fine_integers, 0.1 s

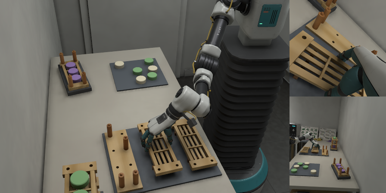R 563 -536 53, 0 0 -100, 24 -97 0, 82, tips 15 -1 126, 24 97 127, 6 95 125, -10 40 60, -21 39 54. Base. Camera 1369 -624 912, -79 3 -61, 3 100 1
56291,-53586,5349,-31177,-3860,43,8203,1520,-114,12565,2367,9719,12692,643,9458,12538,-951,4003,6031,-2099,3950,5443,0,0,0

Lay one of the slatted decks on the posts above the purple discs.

56869,-54910,8535,-30874,-5754,56,6705,1596,2610,12674,2324,8778,12922,624,7748,12340,-953,4006,5807,-2065,3940,5287,6,8,3
